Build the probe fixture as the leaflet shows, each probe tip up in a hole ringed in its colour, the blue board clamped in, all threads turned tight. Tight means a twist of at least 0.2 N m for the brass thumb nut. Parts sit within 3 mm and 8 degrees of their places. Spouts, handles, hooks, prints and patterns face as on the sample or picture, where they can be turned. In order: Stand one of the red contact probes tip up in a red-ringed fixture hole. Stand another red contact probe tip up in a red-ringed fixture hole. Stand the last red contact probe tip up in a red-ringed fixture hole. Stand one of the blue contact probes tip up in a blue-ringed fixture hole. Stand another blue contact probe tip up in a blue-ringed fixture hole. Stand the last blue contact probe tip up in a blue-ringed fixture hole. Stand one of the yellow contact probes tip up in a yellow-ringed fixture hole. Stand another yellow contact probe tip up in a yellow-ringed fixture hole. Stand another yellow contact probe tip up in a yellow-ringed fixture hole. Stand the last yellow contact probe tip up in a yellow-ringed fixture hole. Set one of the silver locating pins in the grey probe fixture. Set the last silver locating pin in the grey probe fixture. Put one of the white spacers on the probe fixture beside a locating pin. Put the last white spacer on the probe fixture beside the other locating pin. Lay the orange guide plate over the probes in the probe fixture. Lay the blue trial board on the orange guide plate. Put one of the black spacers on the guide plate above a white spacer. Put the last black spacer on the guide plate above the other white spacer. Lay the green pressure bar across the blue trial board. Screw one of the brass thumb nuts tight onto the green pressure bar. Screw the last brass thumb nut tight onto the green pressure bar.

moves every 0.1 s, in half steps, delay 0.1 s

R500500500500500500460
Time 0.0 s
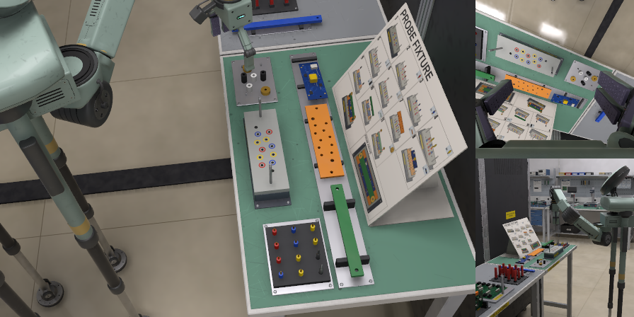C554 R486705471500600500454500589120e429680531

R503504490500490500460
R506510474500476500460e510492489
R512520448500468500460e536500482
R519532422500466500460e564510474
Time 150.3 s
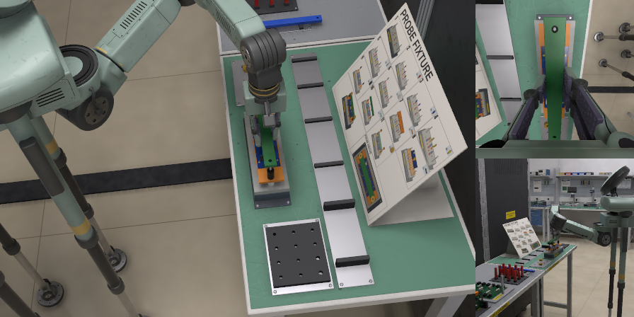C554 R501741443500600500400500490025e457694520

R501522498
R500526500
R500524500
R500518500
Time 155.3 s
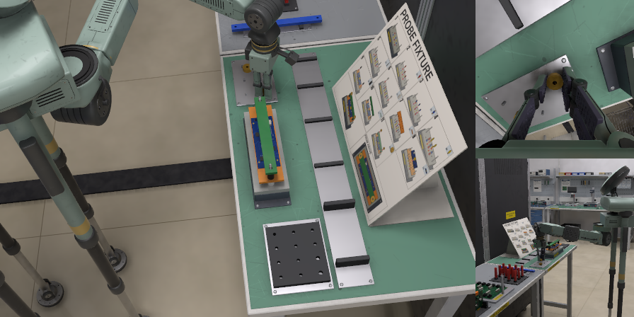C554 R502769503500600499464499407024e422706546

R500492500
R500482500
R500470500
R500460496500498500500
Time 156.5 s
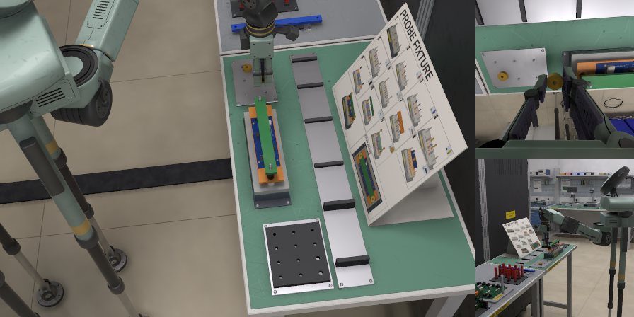C554 R500741488500600501506501400023e426693540

R493474438500460500500e529490483
R493496447500464500500e525500490
R495510466497478501500e523516498
R498516486497486501500e513524506
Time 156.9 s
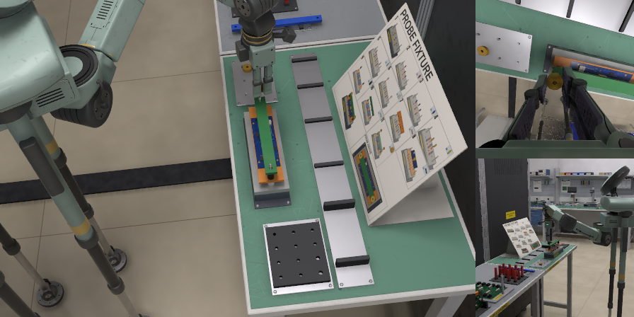C554 R499737475500600501532501405023e432690536

R501512498500458500500e497500501
R499506502500422500500e494492499
R499500502500404500500e496494500
R500500500500400500500e503508504
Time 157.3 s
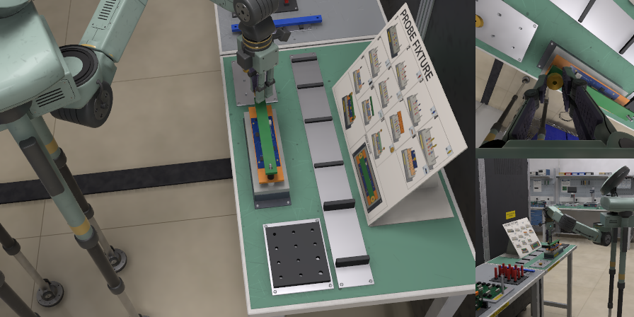C554 R498739475500600500567500426023e434692536

R500500500500398500500e498498499
R500500500500398500500e500500500
R500500500500398500500e496492498
R500500500500406500500
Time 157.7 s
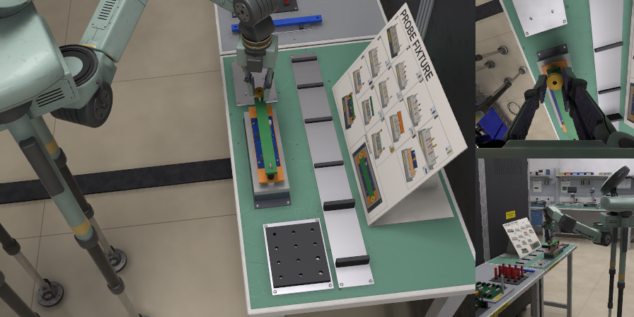C554 R498739475500600500600500492023e433692536

R500500500500442500500
R498498499500480500500
R500500500
hold
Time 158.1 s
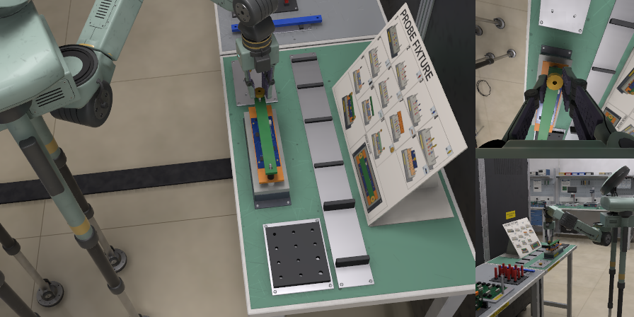C554 R498739475500600500596500527023e432688535

hold
R500504500
R500510500
R500512500
R500512500
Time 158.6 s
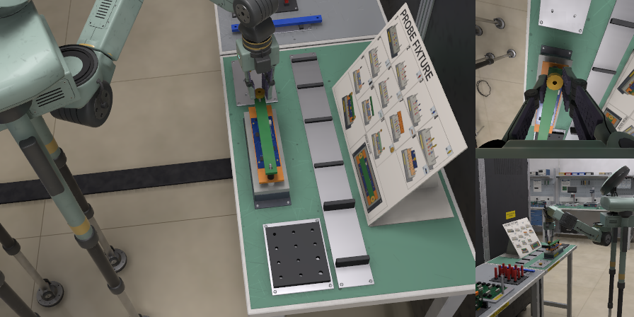C554 R498740475500600500596500527023e432688535

R500512500
R500512500500506500500
R500506500500546500500
R499502502500588500500e518546513
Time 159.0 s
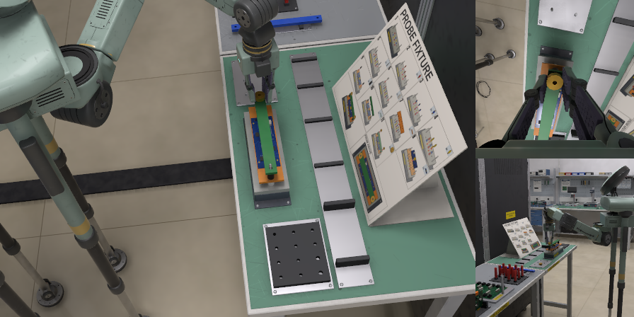C554 R498743475500600500597500525023e432689536

R500502500500610500500
R500502500500614500500
R500502500500614500500
R499502502500614500500e507522504
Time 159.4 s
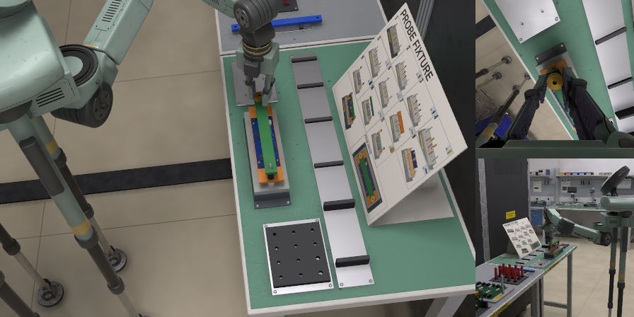C554 R498743475500600500589500455023e436699538

R499502502500616500500e506514501
R499502502500614500500e498496499
R499502502500614500500
R499502502500614500500e498498499
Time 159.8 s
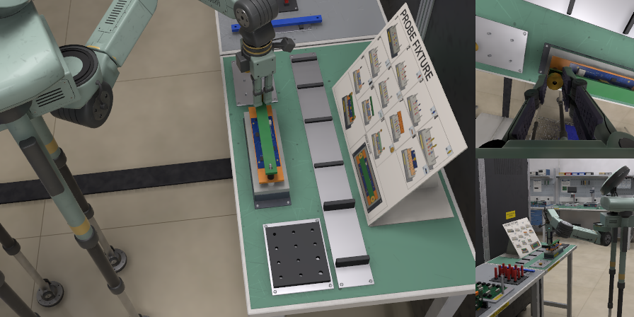C554 R499743475500600500526500403023e437702538

R499502502500612500500e500502500
R499502502500614500500e496492500
R499502502500612500500
R499502502500610500500e498496499
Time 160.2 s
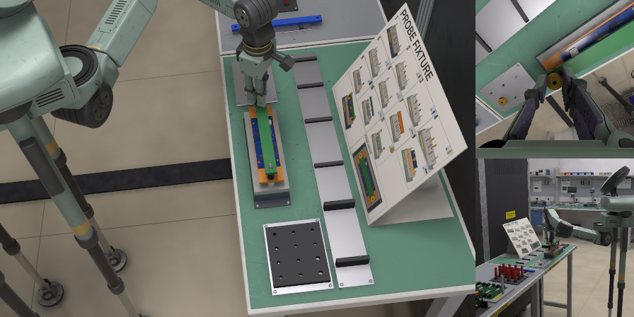C554 R499743475500600500445500417023e437702538

R499502502500614500500
R499502502501614498500e498496499
R499502502500612500500e500500500
R499502502500612500500e496494500
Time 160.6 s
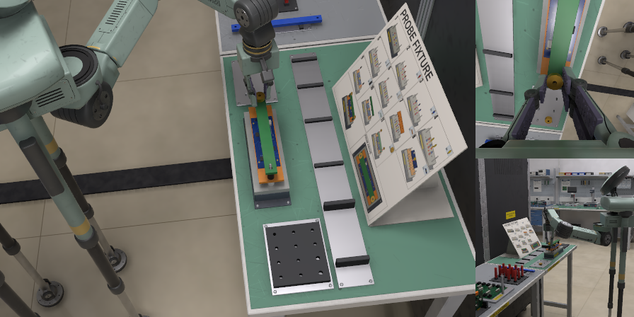C554 R498743475500600500401500485023e438702538

R499502502501612498500e500504500
R499502502501612498500e498498499
R499502502500612500500e502504501
R499502502500612500500e497496501
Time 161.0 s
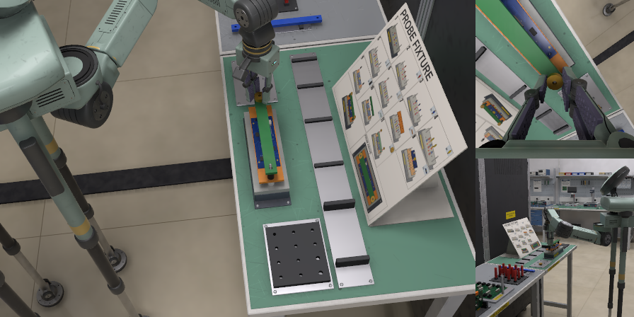C554 R498743475500600500423500564023e437702538

R499502502500612500500e502506501
R499502502501612498500e498498499
R499502502501612498500e500504500
R499502502500606500510
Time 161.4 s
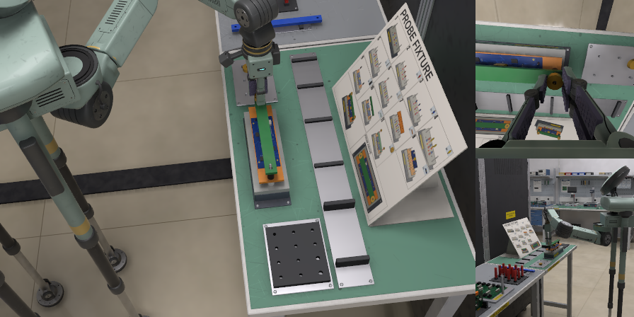C554 R498743475500600500494500600023e437702538

R499502502500568500507
R500502500500526500500
hold
R501500498500492500505
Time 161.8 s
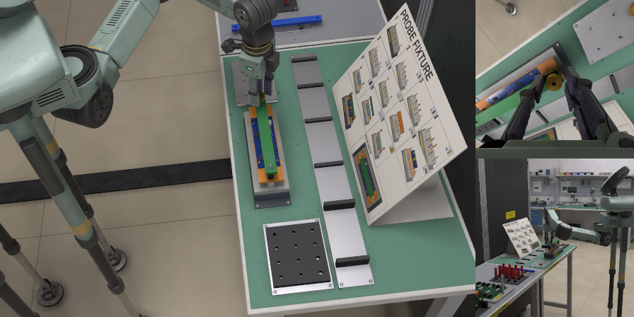C554 R498743475500600500544500590033e439706539

R502500501500452500500
R500498500500410500500
R500498500500392500500
R500500500500390500500e479450492
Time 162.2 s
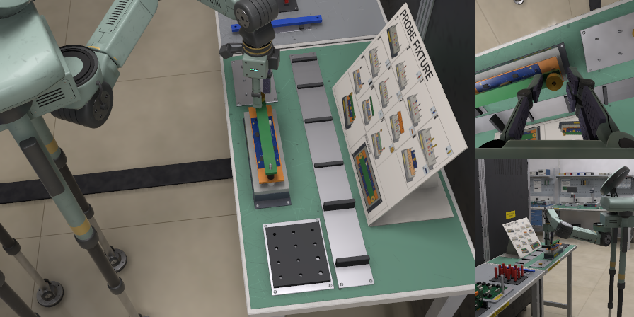C554 R498743475500600500512500599038e437702538

R500500500500388500500
R500498500500386500500e489476495
R500500500500388500500e495490497
R500500500498388499500e500500500
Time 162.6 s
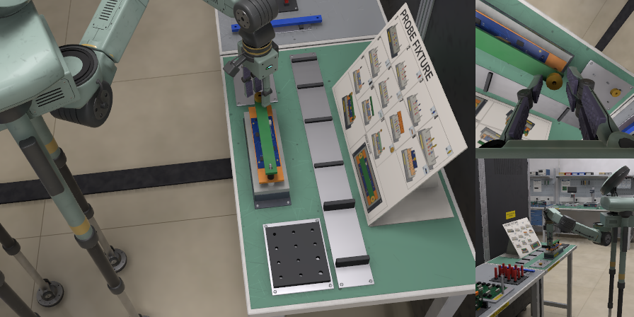C554 R498743475500600501435500576038e434693537

R500498500500388500500e499500502
R500500500500388500500e502504501
R500500500500388500500e502506501
R500500500500388500500e500500500
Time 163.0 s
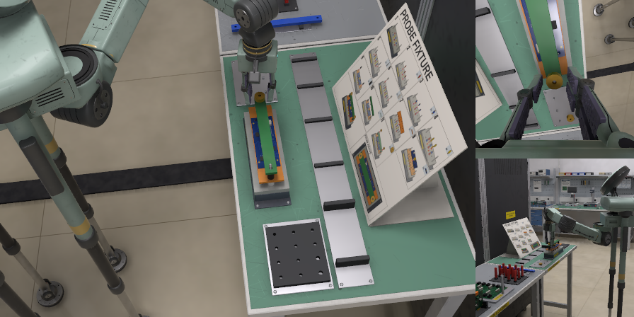C554 R498743475500600500400500501038e434693537

R500500500500386500500e500498500
R500500500500390500500e498496499
R500500500500388500500e502506501
R502498501500388500500e498496499
